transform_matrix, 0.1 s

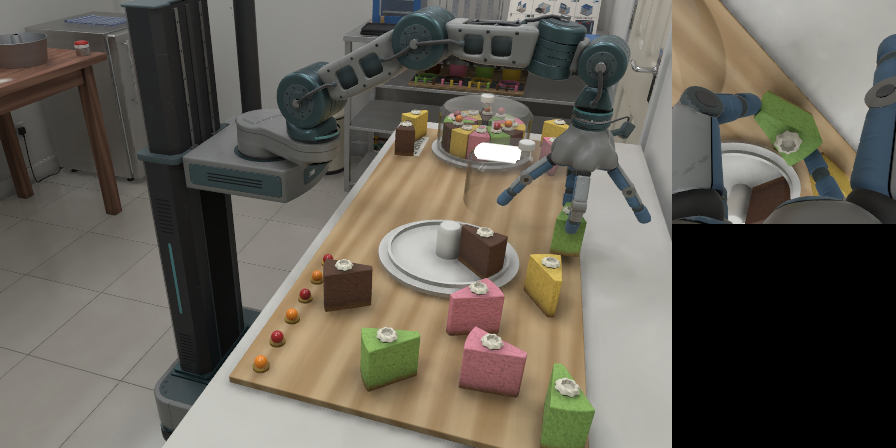R 718 -163 101, 0 0 -100, 4 -100 0, 71, tips 0 -45 157, 115 0 145, 0 45 157, -115 0 145. Base. Camera 619 -1132 574, -28 82 -49, 95 33 0
matrix: 0.999 0.041 0.004 0.718 0.041 -0.999 0.000 -0.163 0.004 0.000 -1.000 0.101; gripper: 0.071; thumb: 0.000 -0.045 0.157; index: 0.115 0.000 0.145; middle: 0.000 0.045 0.157; ring: -0.115 0.000 0.145
base: 0.000 0.000 0.000

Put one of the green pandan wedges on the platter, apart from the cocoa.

matrix: 0.946 0.323 -0.004 0.711 0.323 -0.946 -0.003 -0.164 -0.005 0.002 -1.000 0.128; gripper: 0.056; thumb: 0.000 -0.044 0.156; index: 0.116 0.000 0.145; middle: 0.000 0.043 0.157
